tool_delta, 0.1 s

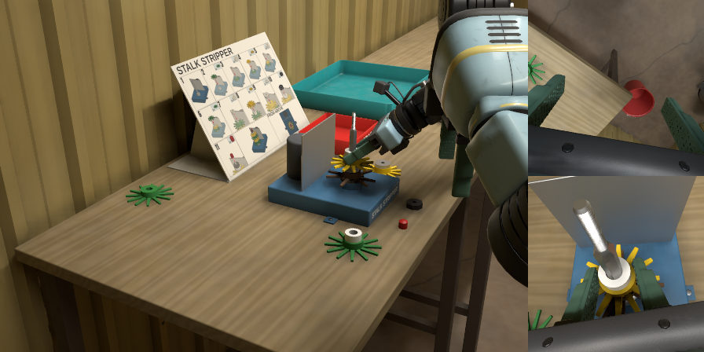R 178 514 1196, -71 65 29, 38 -1 93, 38. L 246 342 743, 0 100 0, -12 0 -99, 110. Base. Camera 629, -1 42 91, 100 2 0

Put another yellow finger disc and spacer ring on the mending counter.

R504499497500500500463 L500500500 B500500500
